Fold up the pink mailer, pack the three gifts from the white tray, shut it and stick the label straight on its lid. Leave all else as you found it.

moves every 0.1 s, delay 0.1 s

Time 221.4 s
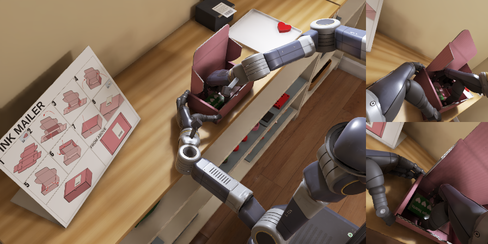C552 R524751470500600500423500564041t515508624i515585626m506543572r490541563l479539556e611705497 L513745459565522573574506433096t515522618i521385619m504388622r488390620l471394601e556745350

Rr500500502
Rr500500502
Rl500500502
Rr500499501
Li500508503m499503501
hold
R501500500
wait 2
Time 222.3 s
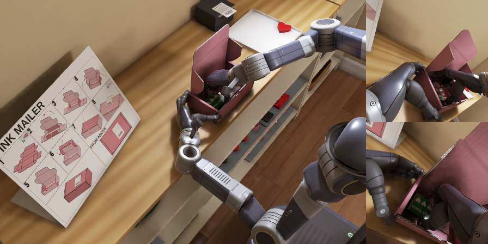C552 R524751470500600500423500564041t515508624i515585626m506543574r490540566l478539559e611705497 L513745459565522573574506433096t515522618i521385619m504388622r487390620l471394601e556745350

hold
R501493500
R501485500e498491503
R501475499e496486504
R503469498e496485504
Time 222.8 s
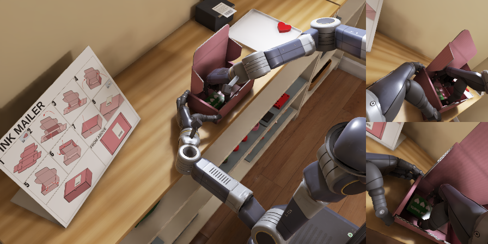C552 R525747470500600500423500564041t515508624i515585626m506543574r490540566l478539559e610702498 L513745459565522573574506433096t515522618i521385619m504388622r487390620l471394601e556745350

R509469493e497487503
R516474487e499491503
R524483480e500495502
R531491480t500495500i500505500
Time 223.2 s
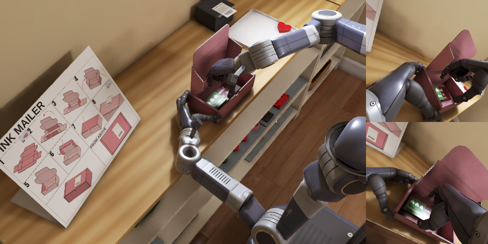C552 R529735466500600500423500564041t515508624i515585626m506543574r490540566l478539559e610697499 L513745459565522573574506433096t515522618i521385619m504388622r487390620l471394601e556745350

R536496501t500494500i500506500
R538499526
R539500538t500498500e552505520
R539500539e556502517
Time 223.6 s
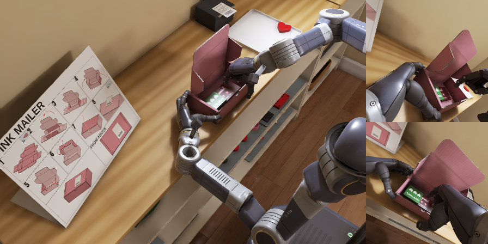C552 R545733470500600500423500564049t515503624i515591626m506543574r490540566l478539559e625700506 L513745458565522573574506433096t515522618i521385619m504388622r487390620l471394601e556745350

R538500538e558502512
R538500538e559502507
R535499540e558502502
R531499542e554501497
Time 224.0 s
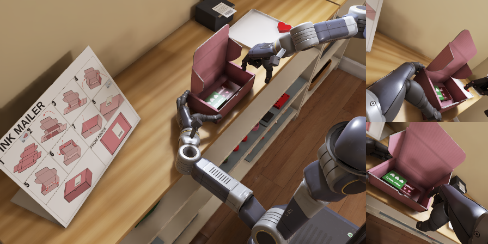C552 R561734487500600500423500564050t515502624i515591626m506543574r490540566l478539559e651701509 L513745459565522573574506433096t515522618i521385619m504388622r487390620l471394601e555745350

R528500545e550500493
R526501546e546499491
R525502547500499500500e539499489
R523503548500498500500e532499489
